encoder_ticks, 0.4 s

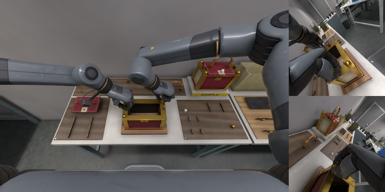R joints 94 40 -98 99 -94 102 -18, 444 -89 929, 0 0 -100, 7 -100 0, 12, tips 17 32 123, 25 59 124, 6 62 126, -13 41 58. L joints 90 79 -114 120 -49 30 112, 393 87 927, 0 0 -100, 0 100 0, 0, tips 17 -37 123, 24 -52 124, 6 -53 124, -14 -43 56. Torso joints 661. Base. Head 0 55. Camera 122 0 1405, 57 0 -82, 0 -100 0
3123,2501,932,3177,974,3205,1844,12,17,32,123,25,59,124,6,62,126,-13,41,58,3073,2943,750,3412,1489,2384,3326,0,17,-37,123,24,-52,124,6,-53,124,-14,-43,56,661,0,0,2048,2047,2674

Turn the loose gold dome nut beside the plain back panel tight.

3141,2519,921,3237,918,3173,1755,23,13,25,123,25,66,125,6,69,125,-13,40,61,3068,2938,748,3407,1489,2379,3325,0,25,-74,103,22,-31,112,6,-35,114,-13,-43,56,661,0,0,2048,2049,2674
